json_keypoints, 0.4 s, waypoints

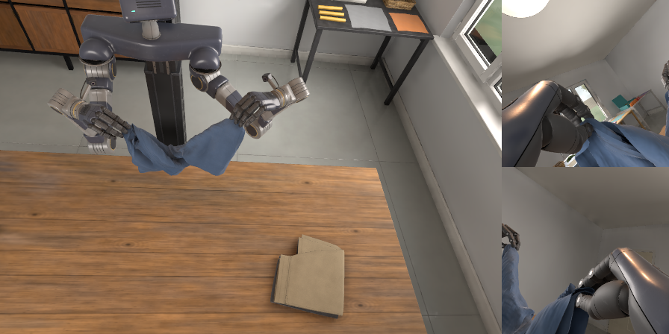R 495 -11 1268, 27 86 -43, 51 25 82, 0, tips 17 38 125, 21 53 126, 4 50 127, -12 47 122, -28 49 109. L 490 328 1330, 50 -67 -55, -33 44 -84, 0, tips 16 -48 121, 21 -61 126, 3 -57 125, -12 -52 122, -27 -54 109. Base. Camera 1178 271 2044, -58 11 -81, 2 99 12
{"right": {"points": [462.8, -114.7, 1319.6, 490.1, -13.8, 1259.7, 500.4, -8.8, 1276.1], "thumb": [17.2, 38.3, 125.5], "index": [21.3, 53.0, 126.4], "middle": [4.4, 49.8, 126.5], "ring": [-12.4, 47.5, 122.0], "little": [-27.8, 49.0, 109.5]}, "left": {"points": [429.6, 408.6, 1396.3, 486.3, 332.6, 1322.1, 492.9, 323.8, 1338.8], "thumb": [16.4, -48.3, 120.6], "index": [21.4, -61.3, 126.2], "middle": [2.5, -56.8, 124.6], "ring": [-12.3, -51.6, 121.9], "little": [-27.2, -53.7, 109.2]}, "base": [0.0, 0.0, 0.000]}

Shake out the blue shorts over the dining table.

{"right": {"points": [441.1, -117.0, 1338.3, 491.5, -23.8, 1281.0, 497.8, -18.2, 1299.1], "thumb": [21.5, 85.1, 97.1], "index": [18.1, 23.8, 111.1], "middle": [5.2, 34.7, 117.2], "ring": [-12.4, 47.4, 122.0], "little": [-27.7, 48.9, 109.5]}, "left": {"points": [430.4, 416.7, 1379.3, 484.6, 340.8, 1303.1, 491.3, 331.6, 1319.6], "thumb": [21.0, -78.7, 100.8], "index": [19.5, -34.0, 113.9], "middle": [4.2, -45.8, 119.0], "ring": [-12.3, -52.0, 121.9], "little": [-27.1, -53.6, 109.2]}, "base": [-0.1, 0.2, 0.000]}
